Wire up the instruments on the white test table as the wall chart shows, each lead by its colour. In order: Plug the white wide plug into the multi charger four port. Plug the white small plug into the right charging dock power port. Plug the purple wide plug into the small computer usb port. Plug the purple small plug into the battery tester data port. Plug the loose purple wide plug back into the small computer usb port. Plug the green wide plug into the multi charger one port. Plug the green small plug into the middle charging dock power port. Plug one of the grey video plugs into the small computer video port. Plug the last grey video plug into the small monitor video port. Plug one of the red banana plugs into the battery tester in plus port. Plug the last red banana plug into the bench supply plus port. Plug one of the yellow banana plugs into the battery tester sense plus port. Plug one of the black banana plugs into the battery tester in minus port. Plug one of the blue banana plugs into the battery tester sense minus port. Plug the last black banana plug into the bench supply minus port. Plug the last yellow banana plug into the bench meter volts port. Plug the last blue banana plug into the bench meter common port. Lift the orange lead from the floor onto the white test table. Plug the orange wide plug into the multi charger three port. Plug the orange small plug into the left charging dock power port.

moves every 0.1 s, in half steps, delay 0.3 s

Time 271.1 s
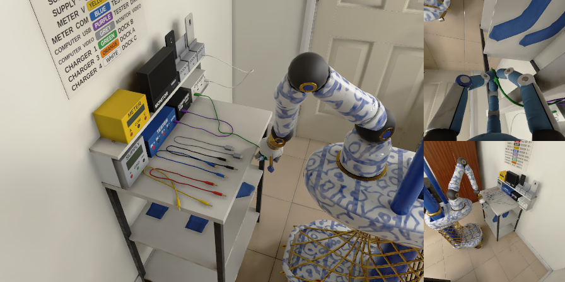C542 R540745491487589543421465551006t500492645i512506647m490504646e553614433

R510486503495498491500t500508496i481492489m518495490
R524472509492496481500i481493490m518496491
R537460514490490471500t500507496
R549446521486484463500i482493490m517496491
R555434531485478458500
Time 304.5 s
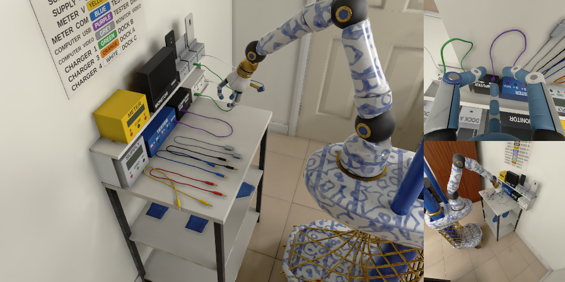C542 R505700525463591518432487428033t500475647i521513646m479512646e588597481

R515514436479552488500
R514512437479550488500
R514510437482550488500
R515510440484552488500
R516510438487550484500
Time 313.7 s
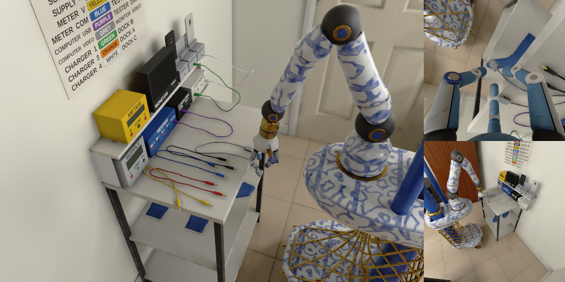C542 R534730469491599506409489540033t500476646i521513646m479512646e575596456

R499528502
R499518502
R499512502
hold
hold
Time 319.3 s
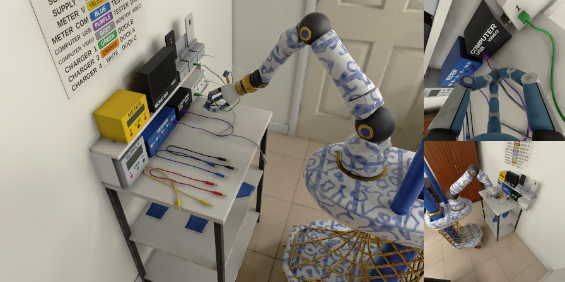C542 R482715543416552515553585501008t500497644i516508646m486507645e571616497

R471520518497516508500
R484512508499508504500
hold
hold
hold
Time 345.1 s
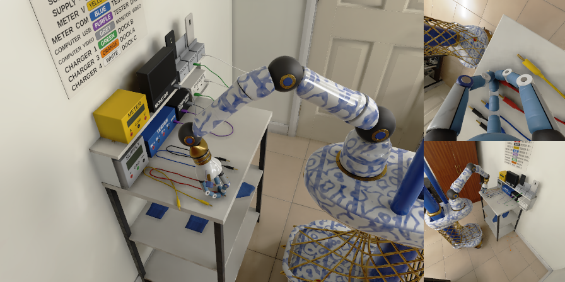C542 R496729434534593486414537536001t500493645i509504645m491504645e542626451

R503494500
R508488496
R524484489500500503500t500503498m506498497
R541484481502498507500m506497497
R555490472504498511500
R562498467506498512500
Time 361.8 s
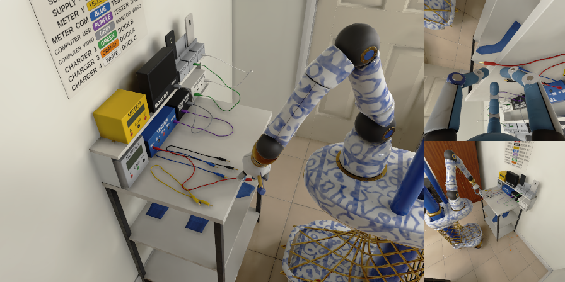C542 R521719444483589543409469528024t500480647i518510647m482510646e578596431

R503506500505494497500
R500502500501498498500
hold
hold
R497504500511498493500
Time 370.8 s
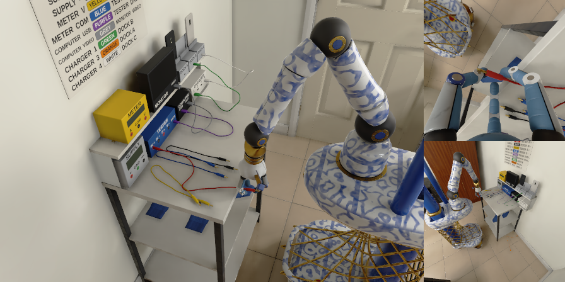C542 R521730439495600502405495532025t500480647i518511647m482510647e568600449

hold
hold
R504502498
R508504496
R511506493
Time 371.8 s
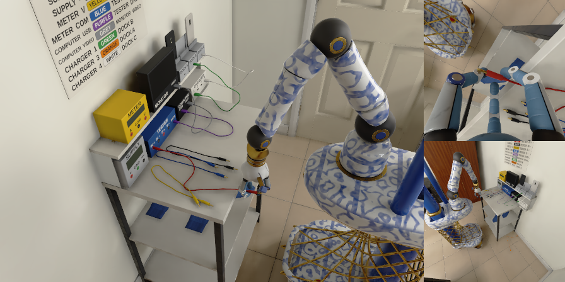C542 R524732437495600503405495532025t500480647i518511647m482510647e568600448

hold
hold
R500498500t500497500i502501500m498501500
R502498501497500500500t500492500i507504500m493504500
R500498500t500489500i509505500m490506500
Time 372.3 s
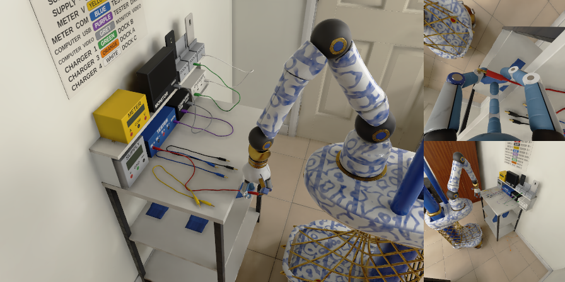C542 R524732437495600503405495532025t500480647i518511647m482510647e568600447

R500498497500500500500
R498500493
R498500493
R497500495
hold
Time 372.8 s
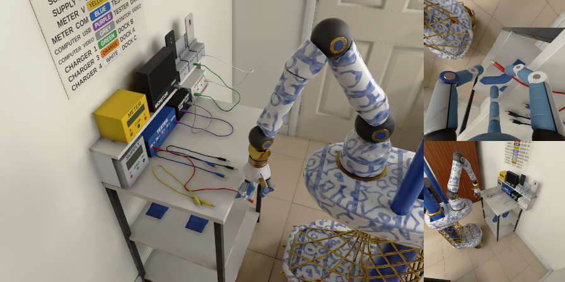C542 R524732436495600502405495532044t500469647i526515647m474515647e568600448

hold
R500500500
hold
hold
hold
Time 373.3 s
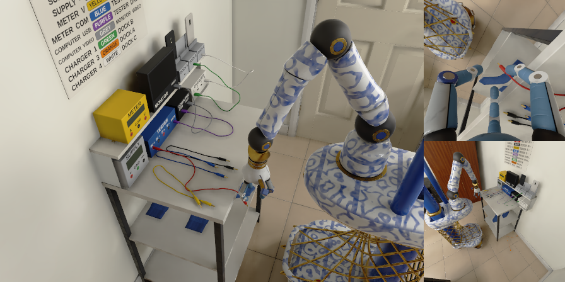C542 R524732435495600502405495532048t500468647i527516647m472516647e567600447

hold
hold
hold
hold
R496502499502502504500t500503500i498499500m502499500
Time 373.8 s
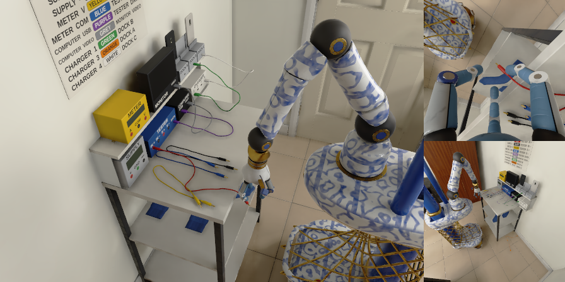C542 R524732435495600502405495532048t500468647i527516647m472516647e567600447

R490504500505504507500t500509500i493496500m507496500
R490506500507504508500t500506500i495497500m505497500
R490506500507502508500t500509497i489493496m511493496
R490506500508502509500t500503500i498499500m502499500
R488504498508504509500t500503501i497498501m503498501
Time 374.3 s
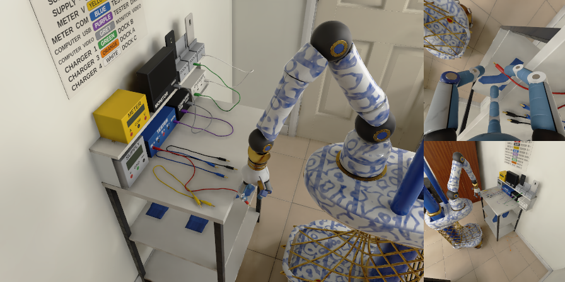C542 R522733435492600504406491534039t500474647i524514647m475514647e567600445

R488504498508504509500t500501500i499499500m501499500
R490504500507502508500t500514494i483490491m517490491
R493504499503502505500t500501500i499500500m501499500
Rt500503499i496498499m504498499
Rt500493503i508505504m493504504
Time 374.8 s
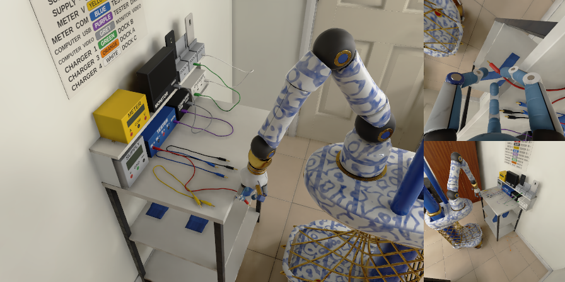C542 R519734435485598511408482535024t500480646i517510646m482510646e567601437

hold
hold
Ri502501501
hold
hold
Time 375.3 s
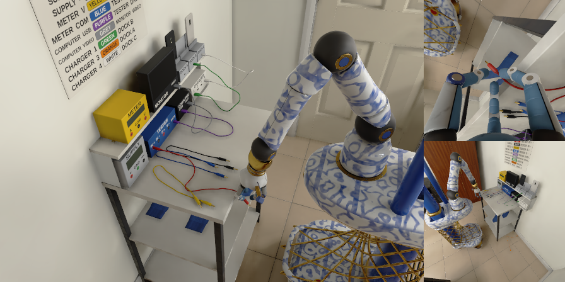C542 R519735435484598512409480536023t500480646i517510646m483509646e567602434

R502508501
R500516503
R498524503
R496528505503498500500
R498528503
R496522502500500500500
R498514503
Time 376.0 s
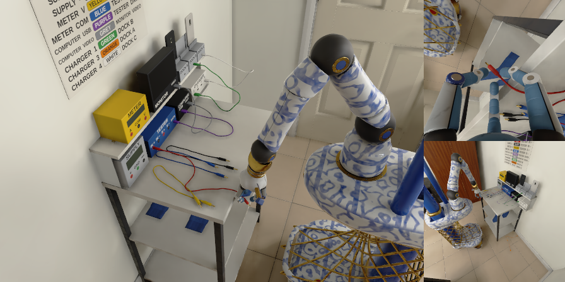C542 R519738436484598512409481536025t500479647i518510646m483510646e565604433

R499508502
hold
hold
hold
R499502502t500505500i496498500m503498500
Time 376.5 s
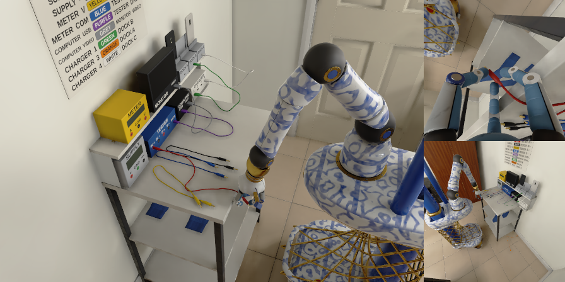C542 R518743436484598513409481535025t500479647i518510646m483510646e561607431

R497504500
Rt500505500i496498500m504498500
R499500502t500505500i496498500m504498500
Rt500505500i496498500m504498500
Rt500505500i496497500m504498500
Rt500505500i496497500m504498500
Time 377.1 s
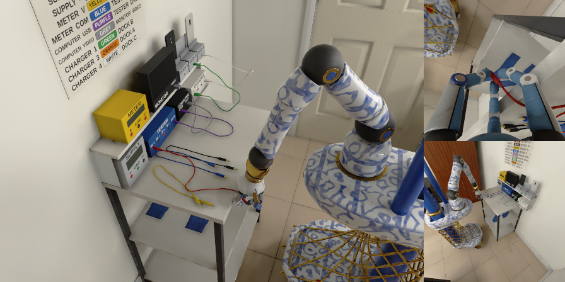C542 R517744436484598513409481535016t500485647i514508646m486508646e560608431

Rt500501500i499499500m501500500
Rt500503498i494497497m505497497
Rt500505497i492496495m507496496
Rt500505497
hold
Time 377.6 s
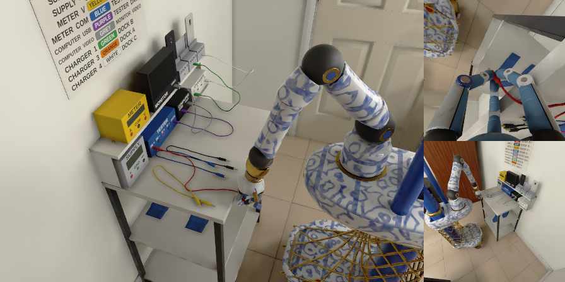C542 R517744437484598513409480535009t500489647i511507648m489507647e560608431

Ri494497497
hold
hold
R507486495499506502500t500505497i492496495m509496495
R516468487496516502500t500510494i486492491m515493491
R530442472492530501500t500514492i481489487m519490487
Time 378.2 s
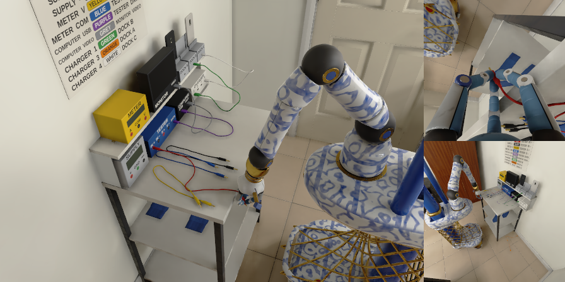C542 R517744437484598513409480535006t500490646i510506646m489506646e560608431

R537418460486544502500m519490487
R526406457478558505500
R506406461473566509500m519491488
R481418469470568512500
R462430477469568513500
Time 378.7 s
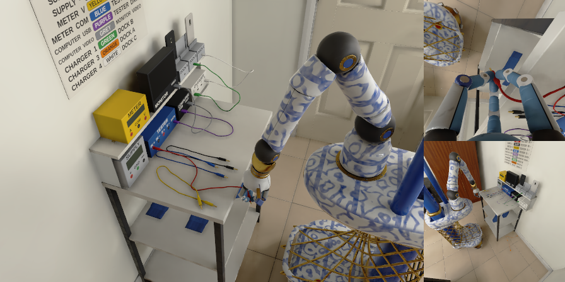C542 R523732431485598510418482554004t500492645i510505646m490505645e571600433

R444444486468568515500
R433454495468566515500
R422466502468566518500
R414474508468566518500i481491487
R408484513469566519500
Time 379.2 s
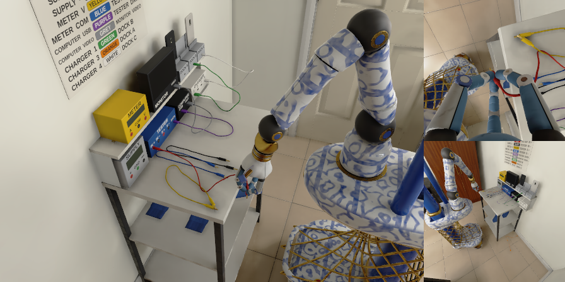C542 R519713424477597497460494591004t500492645i510505646m490505645e586592439

R402494517471566520500
R399502521471566523500
R396506525470564525500
R396510527470564528500
R396512527471564530500
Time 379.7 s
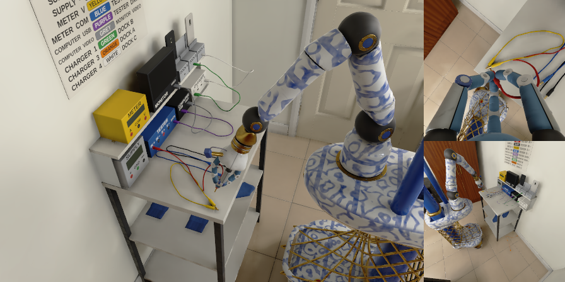C542 R493706425456589489524523594004t500492645i510505645m490505645e579594439

R401516528474564533500
R402518530473564534500e436552477
R407524530473562534500e433560475
R408530529473560537500i481492488m520492488e430572475
R411540531474560538500
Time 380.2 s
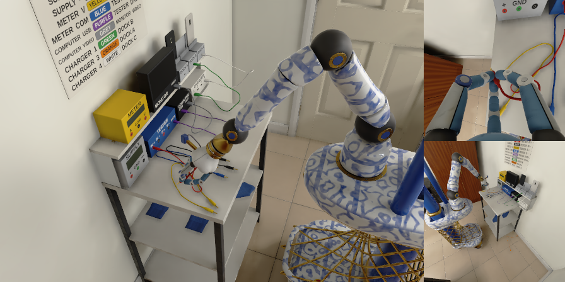C542 R465708432433574500561555557004t500492645i510505645m490505645e564604437

R414548531474558538500
R425548527474550536500
R440540524479538532500
R459528516486526524500
R475518508492516517500
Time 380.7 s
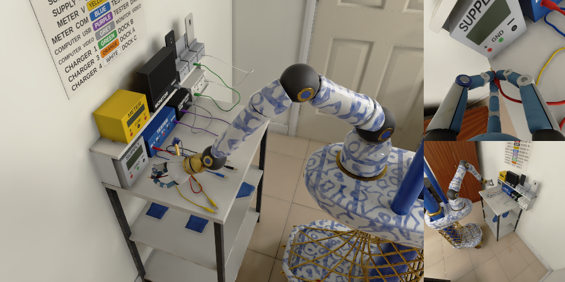C542 R441717441420555525557582505004t500492645i509506645m490505645e546623431

R489508504i482489488m518490488
hold
hold
R500500500500500500500
hold
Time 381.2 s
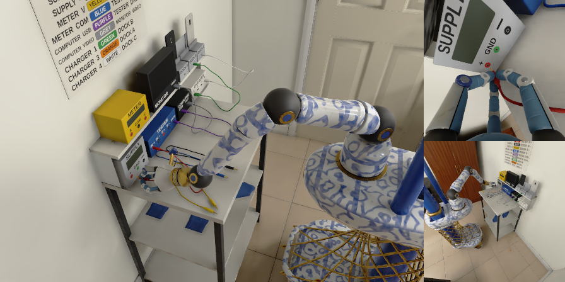C542 R430723445418544537540590482004t500492645i509505645m490505645e538637430

hold
R496502502502500507500
R489504501506500512500
R486506502506500515500
R486504502506498515500
R488502503
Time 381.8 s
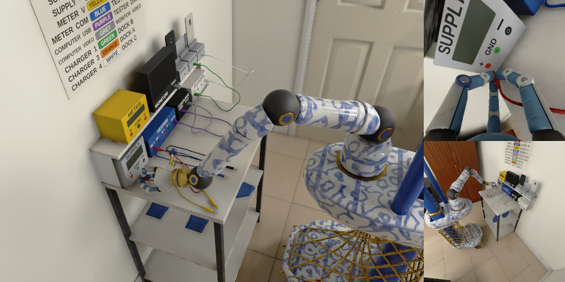C542 R430723445417541537537591483004t500492645i510505645m490505645e538638430

R490500503
R491500505
R491500505
hold
hold
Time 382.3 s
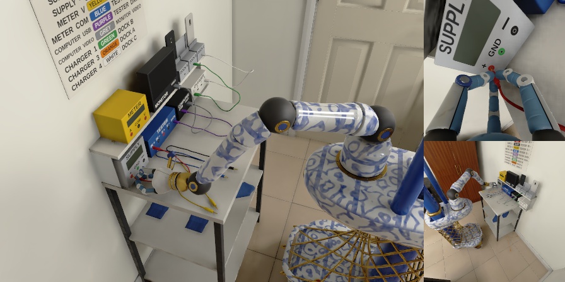C542 R426724446414533538531594487004t500492645i510505645m490505645e536644429

hold
R493498502t500519488i475486481m525487481
R489498504t500520487i473485479m527486479
R487500507
R487500507i473485478
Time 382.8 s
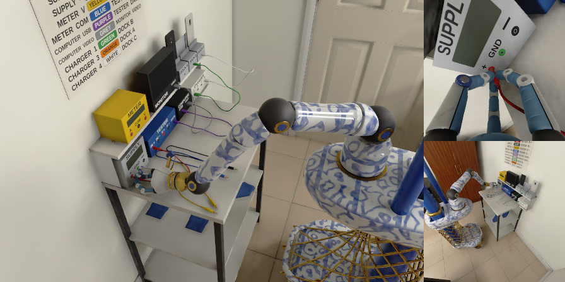C542 R425724446414533538531594486004t500492645i510505645m490505645e536645430

R488498506
R485500506
R488508506t500513491i475491482m524491482
R489508504i475491482
R492506504t500490505i501506503m499506503
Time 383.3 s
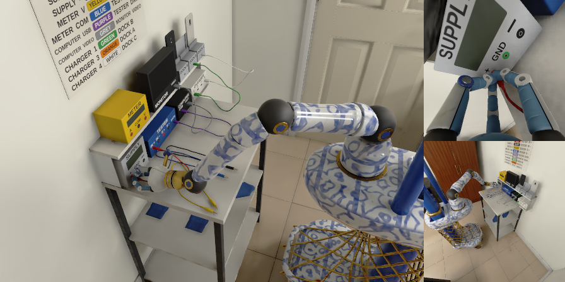C542 R423723447414533538530594487000t500498641i508499643m492500643e535646431

Ri498504503m502504503
Ri496504502
R499504502t500501500i492501497m506501498
Rt500506497i488497492m511498493
Rt500501499i492499495m506500496
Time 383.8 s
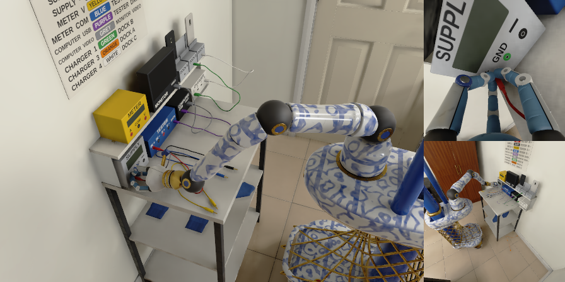C542 R421723448414533538530594487002t500493644i511501646m491501646e535647431

R500502500t500492501i502505499m498505499
R500500500t500487502i508508501m492508501
R501498498t500487503i509509502m492509502
Rt500487504i507509502m493508502
Rt500488504i503504501m497503501
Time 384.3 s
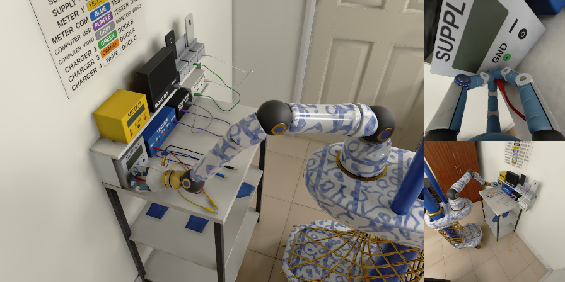C542 R421724448414533538530594487005t500491643i511501645m489503645e535647431

R502498501t500488504i500502500
R503496500t500488504i499500500m500499500e502498491
R508496496t500488504
R515498494t500490504
R519500495
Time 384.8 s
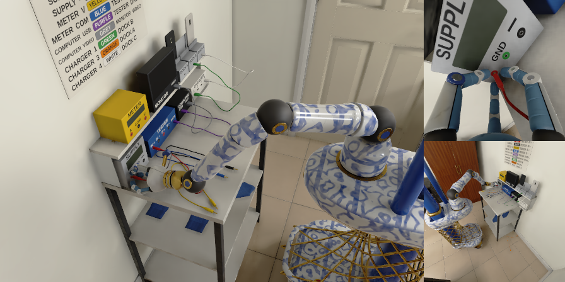C542 R422724447414533538531594486024t500482645i519511647m482511647e535647431

R519498492t500502500
R513500493t500507498
Rt500507498
R500500500
hold
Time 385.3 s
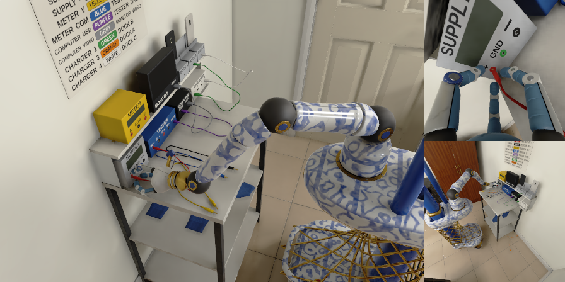C542 R426723446414533538530594487029t500473649i518511647m482510646e536644429

Rt500504500i497498500m502499500
R500502500503500505500t500504498i496497498m504498498
R500506500506498512500t500512495i485491493m514492493
R499510502508496516500t500501500i499500500m501500500
R498510503508494516500t500506498i492496496m507496497
R496506502504496511500t500511495i485492491m514492492
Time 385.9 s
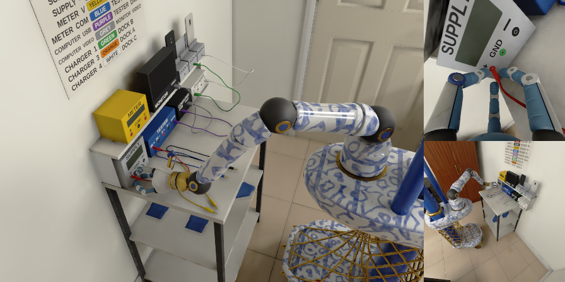C542 R426723446413532538529595487021t500482647i516509646m484509646e536644429

R496504502t500514493i483490489m517490490
Rt500494503i506504504m495503504
Rt500493504i507505505m494504505
R496500502t500492504i508505504m493505504
Rt500497501i503502501m497502501
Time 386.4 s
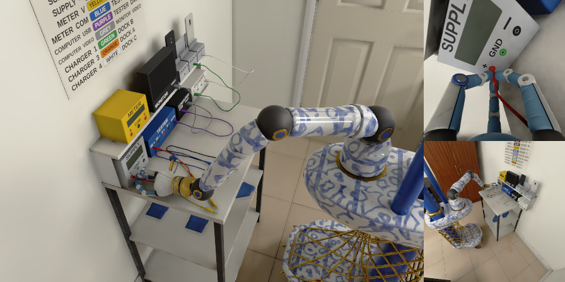C542 R426725446410521537520598492005t500489644i509504643m490505643e535650428

R500498500t500500499m500500499
Rt500502499i499499499
hold
Rt500505500i495497500m504498500
Rt500505500
R501500498502498501500t500505500i495498500m504498500e498500509
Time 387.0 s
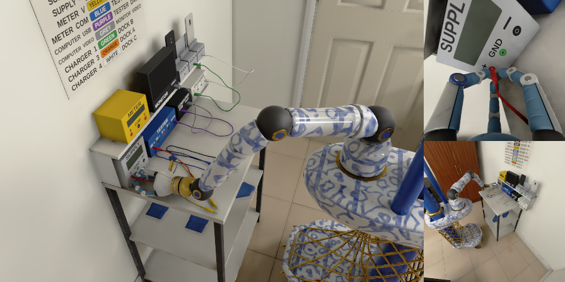C542 R425725446410521537520598492018t500483647i515509647m485508647e535650428

Rt500505500i495497500m504497500
Rt500500499i499499500m504497500
Rt500499499m505497500
Rt500505498i494497497m503498498
R500500503t500509497i489495495m506497496
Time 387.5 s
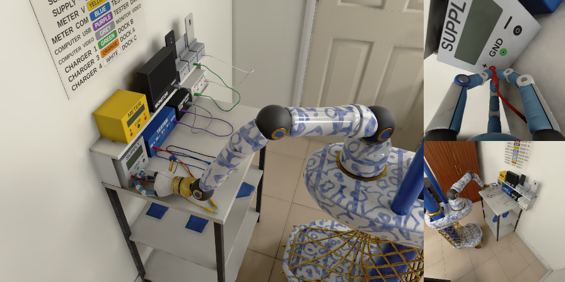C542 R425725446409520536519598493008t500488647i511506648m490506647e534650429

R500500503498500499500t500509497i489494494m506497495
R500502503m507496495
hold
Rm508496496
Rt500508496i489493493m509495495
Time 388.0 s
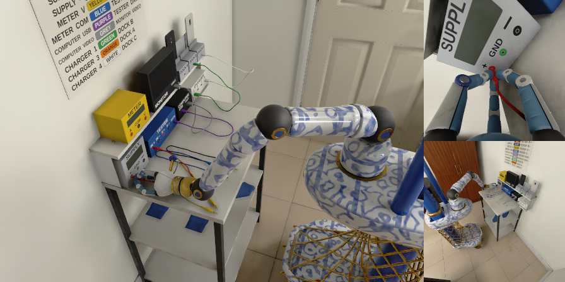C542 R425725446409521536519598493006t500489647i510506647m491505647e534650430

Rt500509496i488492493m510495495
R500502500500502500500t500513493i483489489m515492490
Rt500521488i475484480m524487482
R498502499t500524485i470482475m528485477
Rt500524485
hold
